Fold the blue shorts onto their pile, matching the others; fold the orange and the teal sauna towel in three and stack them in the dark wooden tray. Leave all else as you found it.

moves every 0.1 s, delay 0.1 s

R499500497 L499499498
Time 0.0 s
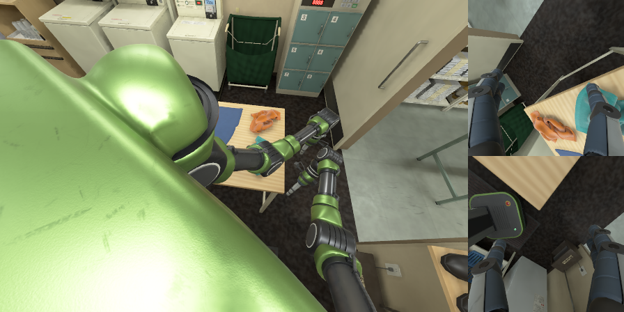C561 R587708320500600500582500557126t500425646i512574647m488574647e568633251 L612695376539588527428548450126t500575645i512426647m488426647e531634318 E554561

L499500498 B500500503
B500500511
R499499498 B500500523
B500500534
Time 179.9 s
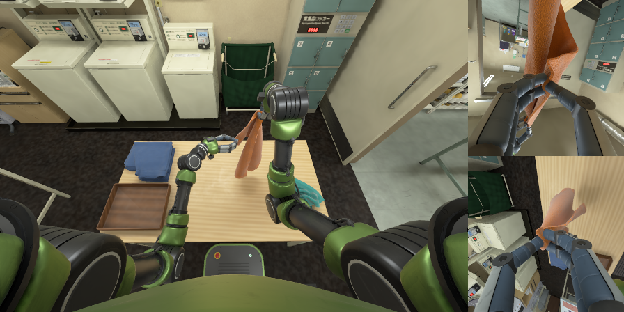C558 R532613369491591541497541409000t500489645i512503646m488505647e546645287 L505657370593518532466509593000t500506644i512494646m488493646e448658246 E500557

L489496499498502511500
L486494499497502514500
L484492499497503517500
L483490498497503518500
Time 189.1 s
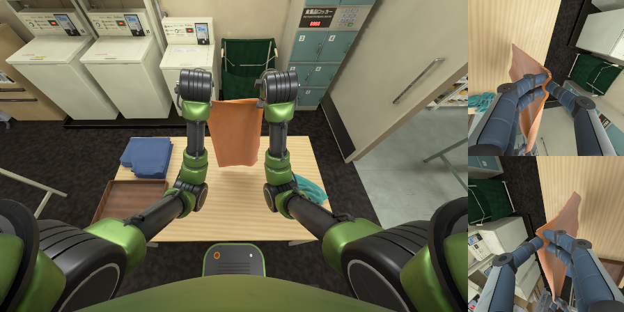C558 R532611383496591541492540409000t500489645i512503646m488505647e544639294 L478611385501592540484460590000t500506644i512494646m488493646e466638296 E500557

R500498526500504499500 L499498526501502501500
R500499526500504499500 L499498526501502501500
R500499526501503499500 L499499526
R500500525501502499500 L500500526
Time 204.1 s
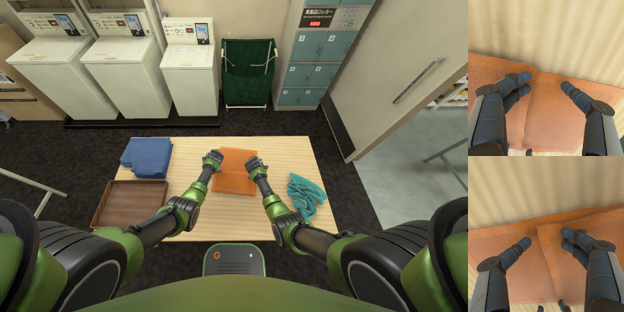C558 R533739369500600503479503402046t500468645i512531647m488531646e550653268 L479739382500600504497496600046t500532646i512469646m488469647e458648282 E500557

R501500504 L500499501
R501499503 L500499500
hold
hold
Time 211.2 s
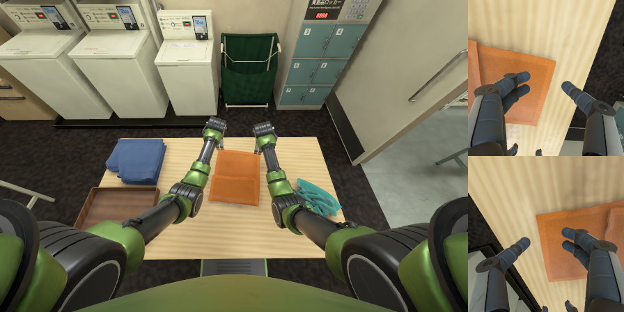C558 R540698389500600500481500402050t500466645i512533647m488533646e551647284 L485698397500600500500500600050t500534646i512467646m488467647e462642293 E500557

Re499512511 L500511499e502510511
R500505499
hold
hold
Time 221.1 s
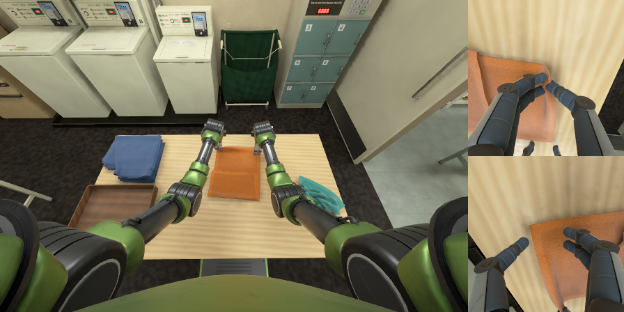C558 R540706393499600493488493401054t500464645i512535647m488535646e550643291 L484703394500600493507507600000t500507645i512493647m488493647e461642294 E500557

R500508498
R501508498
R501507498
R501506498
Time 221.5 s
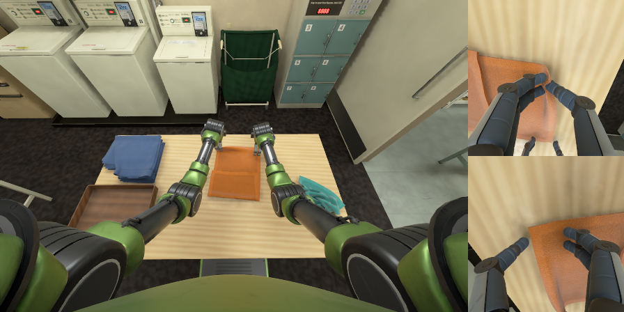C558 R540709393499600493488493401054t500464645i512535647m488535646e550643291 L484703394500600493507507600000t500507645i512493647m488493647e461642294 E500557

R500505498
hold
hold
Rt500501500i500499500m500499500
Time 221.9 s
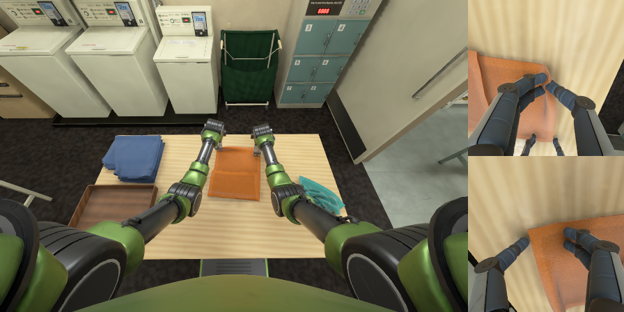C558 R540711393499600494488494401054t500464645i512535647m488535646e550643292 L484703394500600493507507600000t500507645i512493647m488493647e461642294 E500557

Rt500505500i500495500m500495500
R501502498
Rt500505500i500495500m500495500
Rt500505500i500495500m500495500
Rt500505500i500495500m500495500
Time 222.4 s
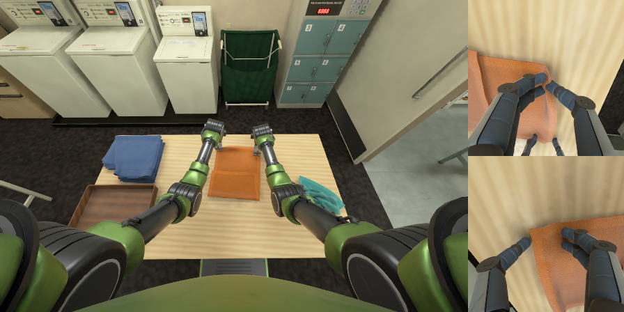C558 R540711394499600494488494401047t500467645i512532647m488531647e550643292 L484703394500600493507507600000t500507645i512493647m488493647e461642294 E500557

Rt500505500i500495500m500495500
Rt500505500i500495500m500495500
Rt500505500i500495500m500495500
Rt500505500i500495500m500495500
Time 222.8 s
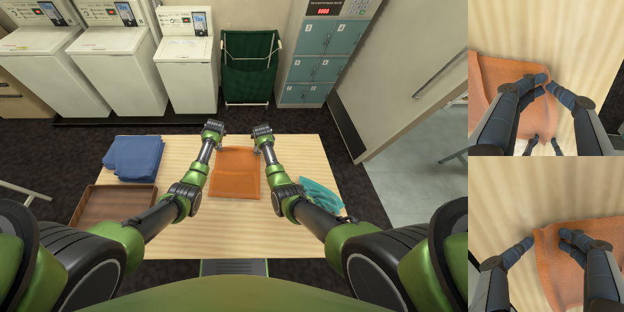C558 R540711394499600494488494401038t500472645i512527647m488526647e550643292 L484703394500600493507507600000t500507645i512493647m488493647e461642294 E500557

Rt500505500i500495500m500495500
Rt500505500i500495500m500495500
Rt500505500i500495500m500495500
Rt500505500i500495500m500495500
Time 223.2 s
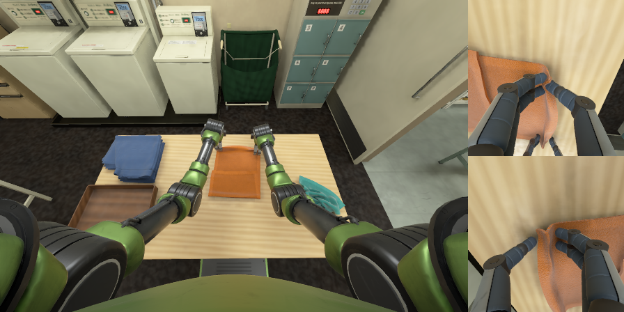C558 R540711394499600494488494401028t500477645i512522647m488522647e550643292 L484703394500600493507507600000t500507645i512493647m488493647e461642294 E500557

Rt500505500i500494500m500494500
Rt500505500i500494500m500494500
Rt500505500i500494500m500494500
Rt500505500i500494500m500494500
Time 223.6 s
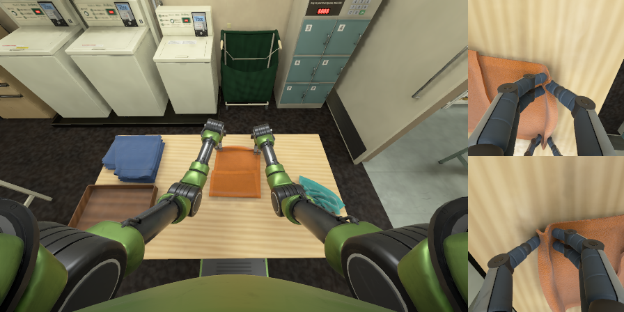C558 R540711393499600493488493401017t500483645i512517647m488517647e550643292 L484703394500600493507507600000t500507645i512493647m488493647e461642294 E500557

Rt500505500i500494500m500494500
Rt500505500i500494500m500494500
Rt500505500i500494499m500493499
Rt500505500i500494499m500493499
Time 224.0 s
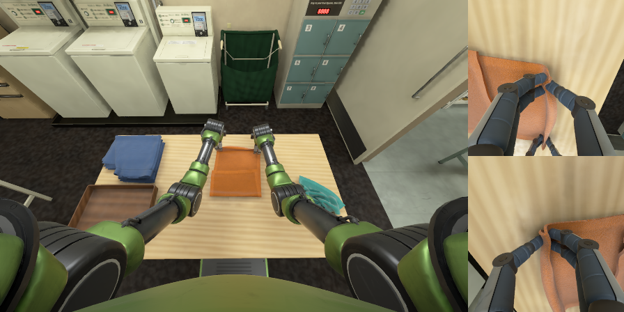C558 R540711394499600493488493401006t500488646i512512647m488512647e550643292 L484703394500600493507507600000t500507645i512493647m488493647e461642294 E500557

Rt500506500i500494500m500493499
Rt500502499i500494499m500498499
Rt500504498i500497499m500495498
Rt500514494i500490495m500488495
Rt500522489i500484492m500482492
Rt500525486i500480490m500478490
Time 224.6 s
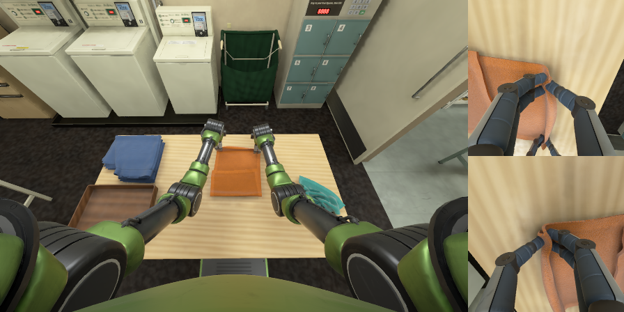C558 R540711394499600493488493401001t500491646i512509647m488510647e550643292 L484703394500600493507507600000t500507645i512493647m488493647e461642294 E500557

Ri500481491
hold
Rm500480491
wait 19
R500498498501500500500 L500496496
R500494496502499500500 L500492493501498500500
R500489494503498500500t500523487 L500487490503497500500
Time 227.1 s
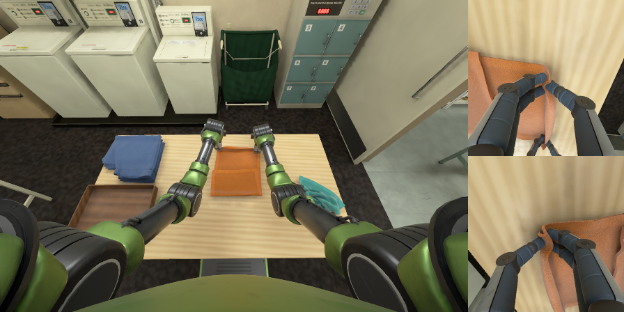C558 R540710393499600494488494401000t500492645i512509647m488509647e550643292 L484702394500600493507507600000t500507645i512493647m488493647e461642294 E500557

R500484491504497499500 L499483486504496500500
R499479488504497499500 L499480483505495500500
R498478485504497500500 L499478481505494500500
R498477482503498500500 L498480480
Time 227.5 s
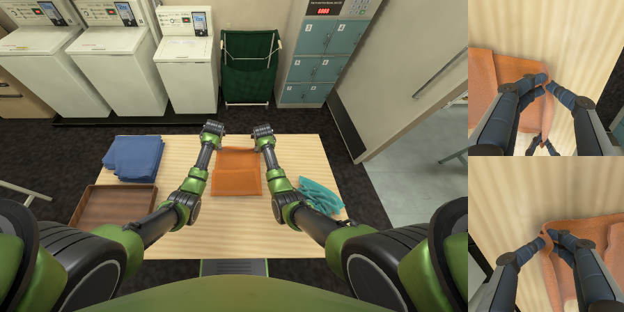C558 R539704391500600498491498400000t500492645i512509647m488508647e551646287 L483696389500600498502502600000t500507645i512493647m488493647e460646288 E500557

R498477479 L498482479
R498478476 L498484478
R498479474 L499484478
R498479473 L499484476
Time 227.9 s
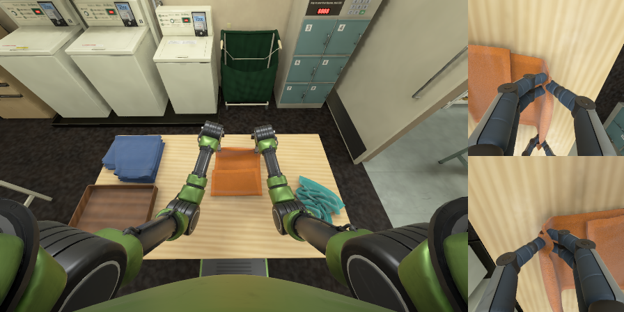C558 R538696384500600500492500400000t500492645i512509647m488508647e551650279 L482689382500600500499500600000t500507645i512493647m488493647e459649281 E500557

R499480472 L499482476
R499480471 L499480475
R499480471 L499479474
R499483471 L499481473
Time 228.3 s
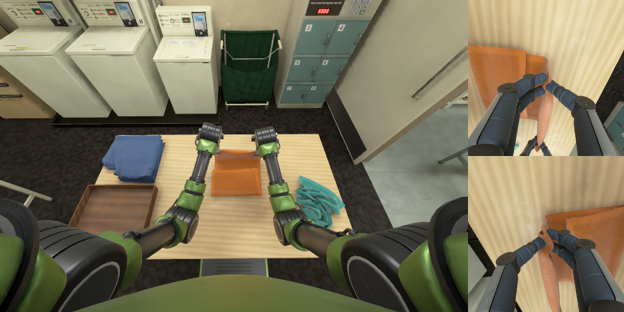C558 R538689374500600500492500400000t500492645i512509647m488508647e552653272 L482682374500600500499500600000t500507645i512493647m488493647e457652276 E500557

R499487471 L499484473
R499493473 L499492474
R499500475 L499500474
R499507477 L499509474
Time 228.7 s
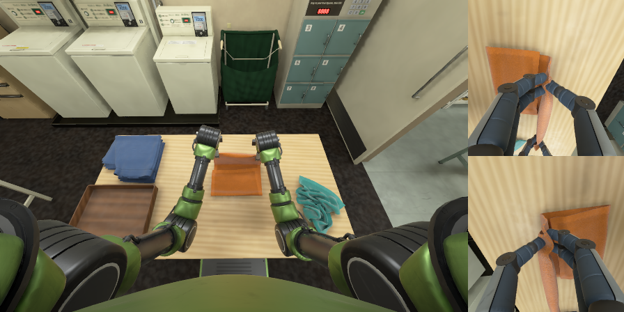C558 R537685365500600500492500400000t500492645i512509647m488508647e553655265 L481678366500600500499500600000t500507645i512493647m488493647e456654270 E500557

R499512479 L499516473
R499516479 L499522473
R498517480 L499525473
R498519480 L498526474
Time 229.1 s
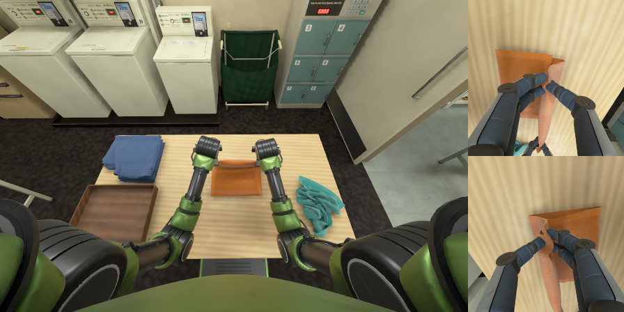C558 R536689358500600500492500400000t500492645i512509647m488508647e554657258 L481683357500600500499500600000t500507645i512493647m488493647e454656261 E500557

R499518480 L499525474
R499518480 L499524475
R499517480 L499523475
R498517480 L499523475
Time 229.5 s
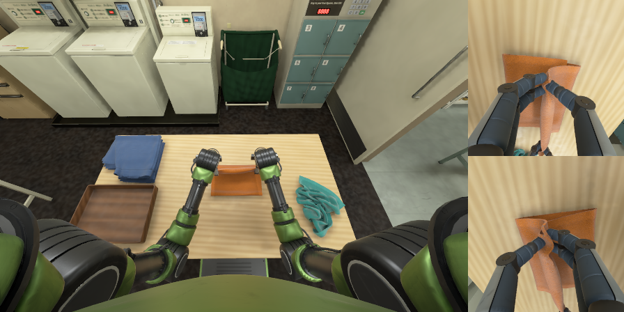C558 R536695351500600500492500400000t500492645i512509647m488508647e555658250 L480692348500600500499500600000t500507645i512493647m488493647e450658251 E500557

R498517481 L499523476
R499518480 L499523476
R500518480 L499523476
R500517481 L500521477
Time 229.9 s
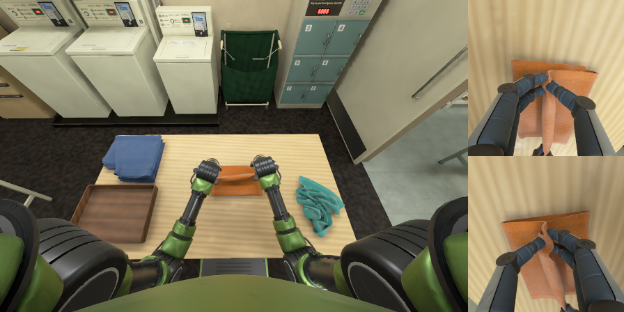C558 R535701345500600500492500400000t500492645i512509647m488508647e557658243 L479700340500600500499500600000t500507645i512493647m488493647e447658242 E500557

R500514483 L500517480
R500511487 L500513484
R500509490 L500510488
L500506492
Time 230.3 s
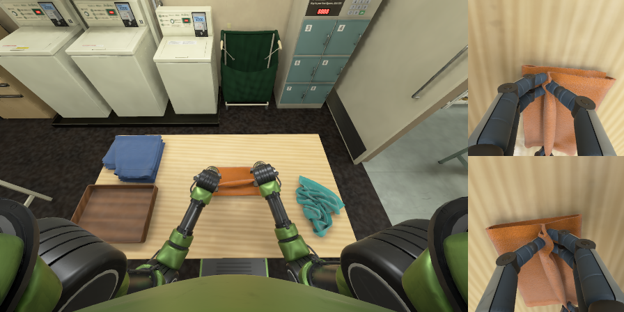C558 R535705340500600500492500400000t500492645i512509647m488508647e559658238 L479705334500600500499500600000t500507645i512493647m488493647e444658236 E500557

hold
R501501498 L501501498
hold
hold
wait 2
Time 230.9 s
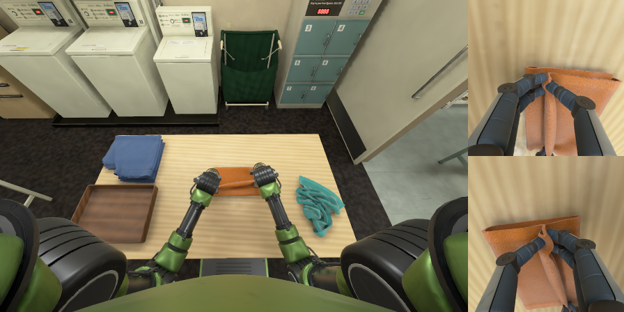C558 R535706339500600500492500400000t500492645i512509647m488508647e559658236 L479706332500600500499500600000t500507645i512493647m488493647e443658234 E500557

hold
hold
L501501498
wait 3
R500500498m500481491 L500500498i500517491m500518491
R500499497t500512493i500491495m500490495 L500499498t500488493i500508495m500509495
R500499495t500493499i500508499m500508499 L500499497t500508499i500491499m500491499
R500499493t500480500i500518500m500518500 L501499496t500520500i500482500m500483500
R500500492t500476501i500521501m500521500 L501499494t500524501i500479500m500479500
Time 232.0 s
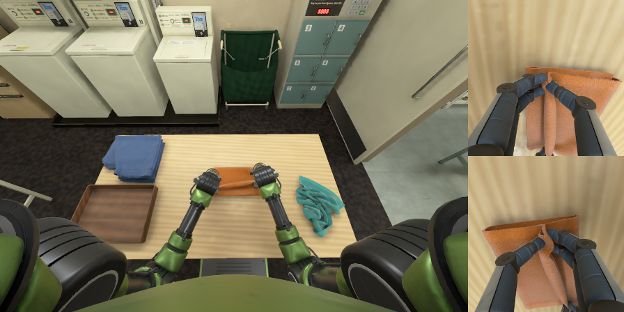C558 R535706338500600500492500400001t500491645i512509646m488509646e559658236 L479706332500600500499500600000t500508644i512491646m488492646e443657234 E500557

R500500491t500480501i500517501m500518501 L501500494t500520501i500482501m500481501
R500500490t500491500i500508500m500509500 L500500493t500509500i500490500m500489500
R500500489t500498500 L500500493i500496500m500496500
R500500489 L501500493
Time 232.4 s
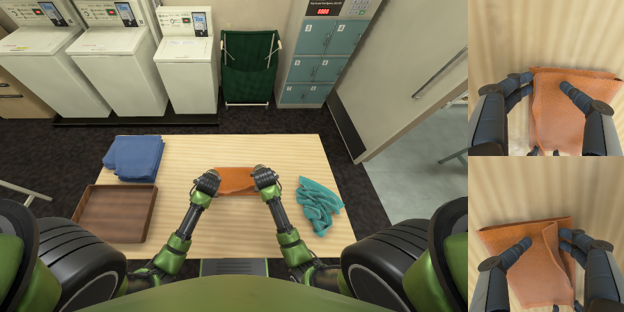C558 R535706335500600500492500400044t500468646i512529647m488530647e560658234 L479706330500600500499500600044t500532645i512471647m488471647e442657233 E500557

R500500490t500501500 L501501494
R500501490 L501501494
R500501490 L500501493
R501501489 L500500493
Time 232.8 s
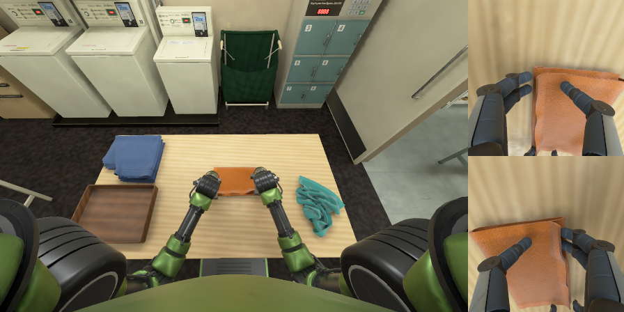C558 R535705332500600500492500400044t500469646i512530647m488530647e561657231 L479706329500600500499500600045t500532645i512470647m488470647e441657231 E500557

R501501490 L500500493
R500501490 L501501493
R500501490 L501501493
R500501489 L501501493
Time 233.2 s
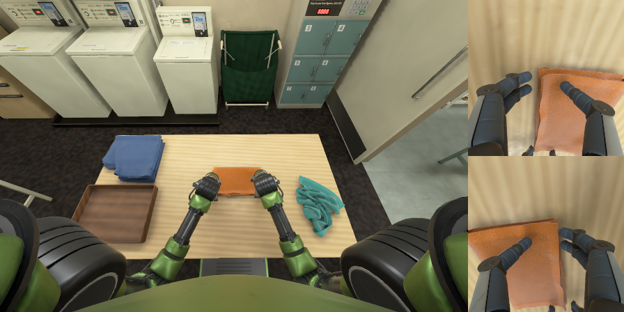C558 R535705329500600500492500400044t500469646i512530647m488530647e563657228 L479706326500600500499500600045t500532645i512470647m488470647e440657230 E500557

R500500489 L501501493
R500500490 L501501493
R500501492 L500501494
R500501493 L500501495
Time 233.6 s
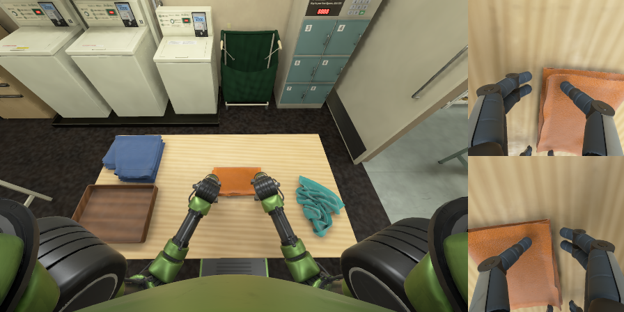C558 R535705326500600500492500400044t500469646i512530647m488530647e564656225 L479706324500600500499500600045t500532645i512470647m488470647e439657228 E500557

R500501495
hold
hold
hold
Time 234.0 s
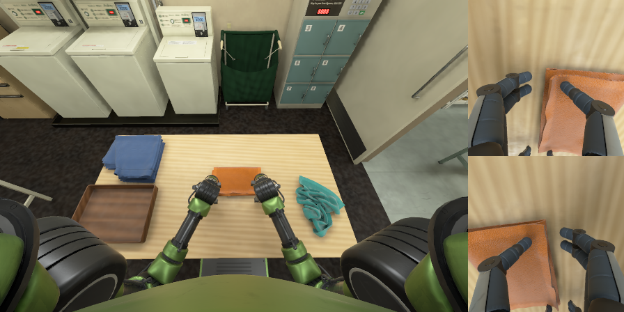C558 R534705324500600500492500400044t500469646i512530647m488530647e565656224 L479706323500600500499500600045t500532645i512470647m488470647e439656227 E500557

R500500499501499500500t500496500i500504500m500504500 L501500500501500500500t500504500i500495500m500495500
R500499500t500489500i500511500m500511500 L502499501t500511500i500489500m500489500
R500499501503499500500m500510500 L503498503503500500500t500510500
R499498502504499500500 L504497505504501500500
R499499503505498500500 L504498506505501500500
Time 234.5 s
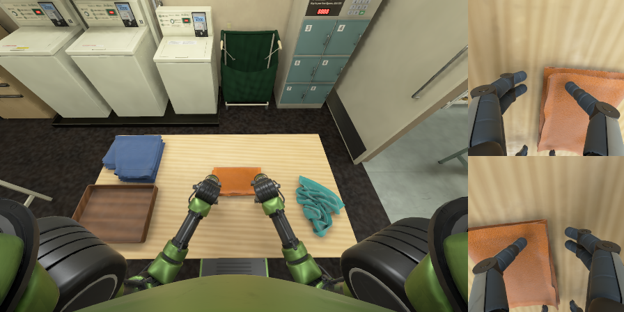C558 R534705325500600502494502400062t500459646i512539647m488539647e565656224 L479705325500600502499498600063t500541645i512461647m488461647e439656228 E500557

R499499504505498500500 L504499506505501500500
R499500505505498500500 L504500507505501500500
R498501506504499500500 L503501508504501500500
R498504507 L503504508
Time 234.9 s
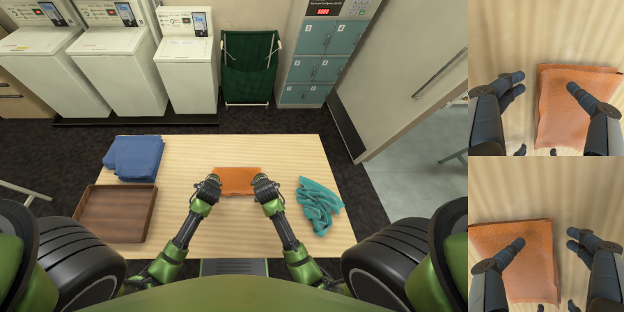C558 R534704327500600508496508400065t500458646i512540647m488540647e565656222 L481705327500600508500492600065t500542645i512459646m488459647e438656228 E500557

R498507507 L502506508
R499509505 L502508505
R499509502 L501509502
R500509500 L501509499
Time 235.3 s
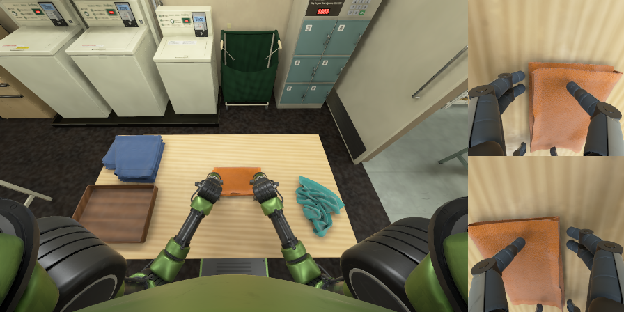C558 R533707329500600509496509400065t500458646i512540647m488541647e565656224 L481707330501600509501491600065t500542645i512459646m488459647e439657229 E500557

R500509499 L500509499
R500507499 L500508498
R500506499 L501506499
L501504499
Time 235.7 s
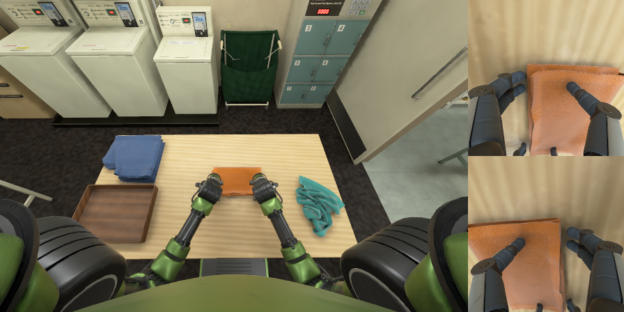C558 R533709330500600509496509401065t500458646i512540647m488541647e565656224 L481709330501600509501491600065t500542645i512459646m488459647e440657230 E500557

hold
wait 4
R500502499
Lt500501501
hold
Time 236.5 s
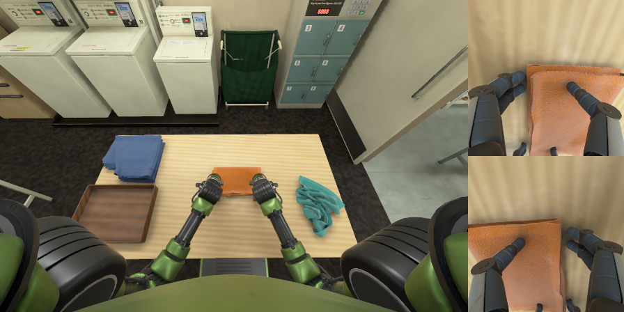C558 R533710330500600509496509401065t500458646i512540647m488541647e565656224 L481710330501600509501491600065t500542645i512459646m488459647e440657230 E500557

hold
Rt500501500i500499500m500499500 Li500501500m500501500
R500502499t500505500i500495500m500495500 L500502499t500495500i500505500m500505500
R500503499 L500503499
Rt500505500i500495500m500495500 Li500505500m500505500
Rt500505500i500495500m500495500 Lt500495499i500505500m500505500
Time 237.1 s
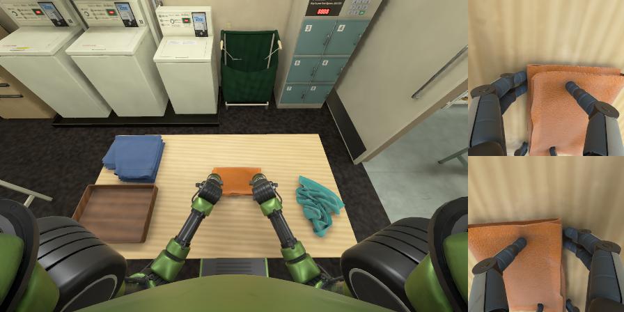C558 R533710330500600509496509401059t500460646i512537647m488537647e565656224 L481710331501600509501491600060t500540646i512463647m488463647e440657229 E500557

Rt500505500i500495500m500495500 Li500505500m500505500
Rt500505500i500495500m500495500 Lt500495500i500505500m500505500
Rt500505500i500495500m500495500 Lt500495500i500505500m500505500
Rt500505500i500495500m500495500 Lt500495500i500505500m500505500
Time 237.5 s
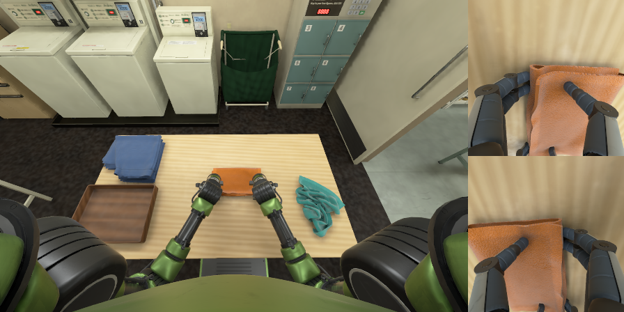C558 R533710330500600510496510401051t500464646i512532647m488532647e565656224 L481710331501600509501491600052t500537646i512468647m488468647e440657229 E500557

Rt500505500i500495500m500495500 Lt500495500i500505500m500505500
Rt500505500i500495500m500494500 Lt500495500i500505500m500505500
Rt500505500i500495500m500494500 Lt500495500i500505500m500505500
Rt500505500i500495500m500494500 Lt500495500i500505500m500505500
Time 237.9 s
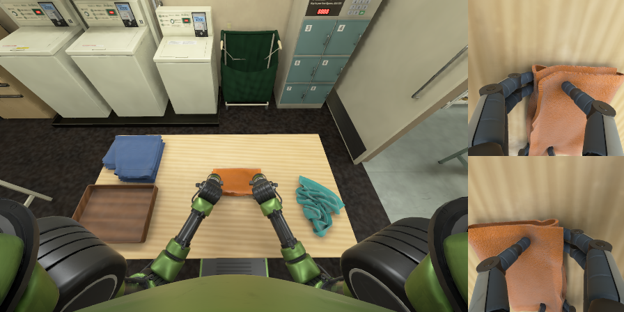C558 R533710330500600510496510401042t500467646i512526647m488526647e565656224 L481710331501600510501490600043t500533646i512474647m488474647e440657229 E500557

Rt500506500i500495500m500494500 Lt500495500i500505500m500505500
Ri500495500m500494500 L501502498t500495500i500505500m500505500
Rt500506500i500495500m500494500 Lt500495500i500505500m500505500
Rt500506500i500495500m500494500 Lt500495500i500505500m500505500
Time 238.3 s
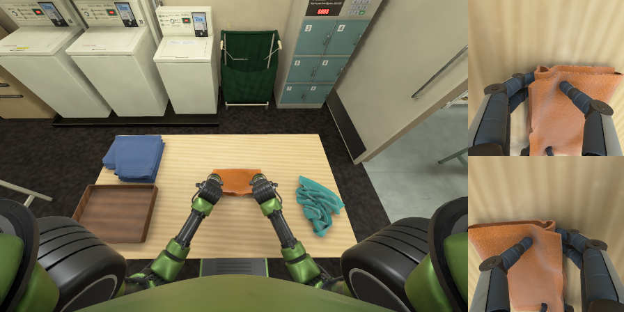C558 R533710330500600510496510401033t500470646i512520647m488519647e565656224 L481710331501600510501490600034t500530646i512479647m488479647e440657230 E500557

Rt500506500i500495500m500494500 L500502498500500501500t500494500i500505500m500505500
Rt500506500i500494500m500494500 Li500505500m500505500
Rt500501500i500494500m500494500 Lt500494500i500505500m500505500
Rt500500499i500494499m500493499 Lt500494500i500505500m500506500
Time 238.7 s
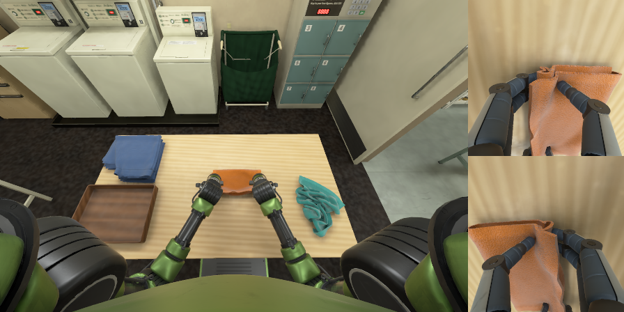C558 R533710330500600510496510401024t500474646i512515647m488514647e565656224 L481710331500599510501490599025t500526646i512484647m488484647e439657230 E500557

Ri500494499m500493499 Lt500498500i500506500m500506500
Ri500494499m500493499 Lt500499499i500506499m500506499
Ri500495500m500494500 Li500506499m500507499
Rt500501500i500495500m500494500 Li500506499m500506499
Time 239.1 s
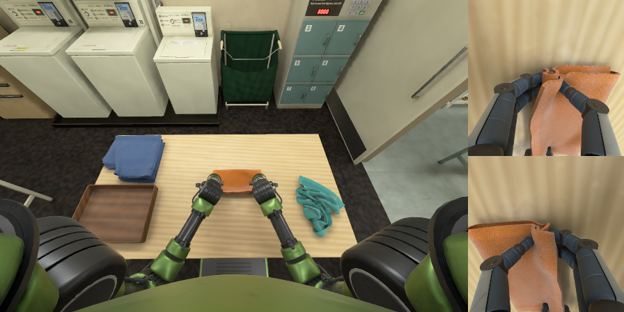C558 R533710330500600510496510401020t500472645i512510647m488508647e565656224 L481710331500599510501490599019t500526646i512490647m488489647e439657230 E500557

Ri500495500m500494500 Li500505500m500506500
Ri500494500m500494499 Lt500499500i500505500m500506500
Ri500494500 Li500505500m500506500
Ri500496500m500498499 Li500506500m500506499
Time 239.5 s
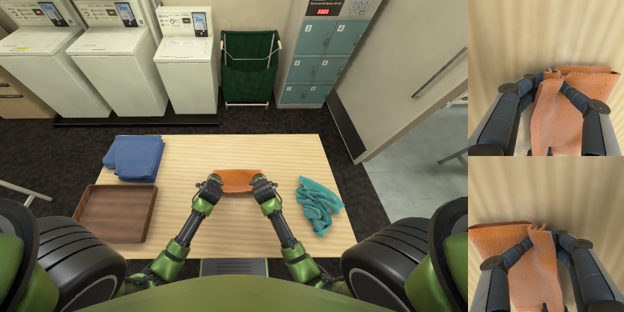C558 R533710330500600510496510401015t500472646i512505647m488503647e565656224 L481710331500599510501490599015t500526646i512494647m488494648e439657230 E500557

Rt500509497i500494496m500492496 Lt500495499i500504498m500505498
Rt500518494i500488493m500486493 Lt500486496i500510495m500511494
Rt500524491i500484490m500481490 Lt500478492i500516491m500517491
Ri500486492m500483491 Lt500476490i500517491m500518490
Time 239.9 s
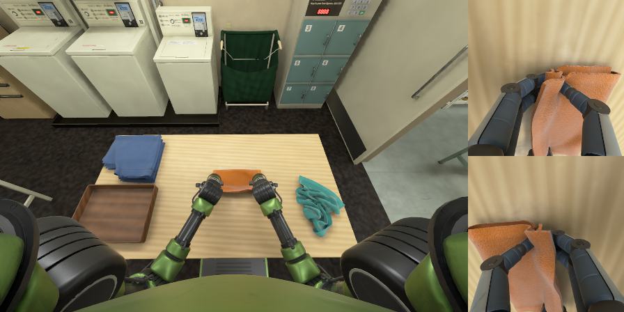C558 R533710330500600510496510401008t500476644i512501645m488500646e565656224 L481710331500599510501490599010t500525645i512497646m488498646e439657230 E500557

Rt500520493 Lt500478491i500515492
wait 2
R501499499 L501499499
R501496500 L501496499
R500492500 L501492500
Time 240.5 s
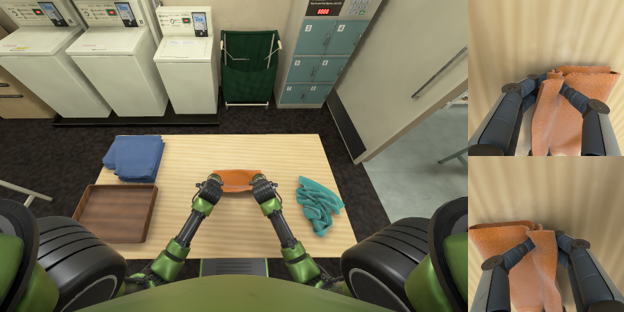C558 R533710330500600509496509401006t500477644i512501645m488499646e565656224 L481710331500600510501490600007t500523644i512498646m488499646e439657230 E500557

R500489501 L501489501
R500486502 L500485503
R500483504 L500482504
R500482505 L501481505
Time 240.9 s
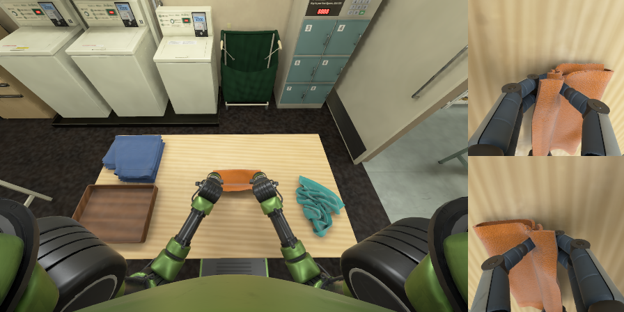C558 R533706330500600509496509400005t500477644i512501645m488499646e564656225 L481706331500600509501491600007t500523644i512498646m488499646e440657230 E500557

R500481505 L501481505
R500481506 L500482506
R500482507 L500482506
R500484507 L501484507
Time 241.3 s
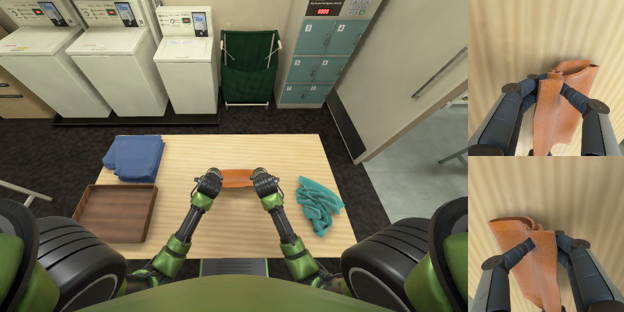C558 R533700332500600509496509400005t500477644i512501645m488499646e563657227 L481700333500600509501491600007t500523644i512498646m488499646e441657232 E500557

R501486506 L501486506
R501489505 L501489505
R500492504 L500492503
R500496501 L500496502
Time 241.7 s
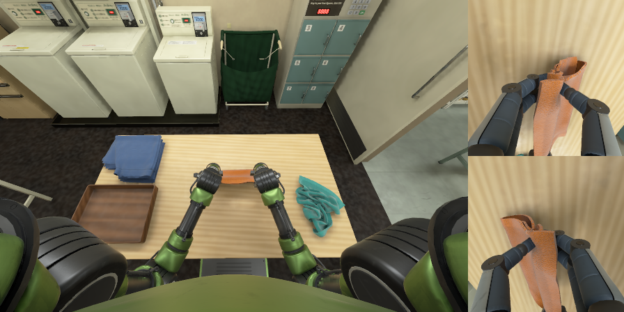C558 R533694335500600509496509400005t500477644i512501645m488499646e562657230 L481694336500600509501491600007t500523644i512498646m488499646e443658235 E500557

hold
hold
hold
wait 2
R500496500502500500500 L501496500501499500500
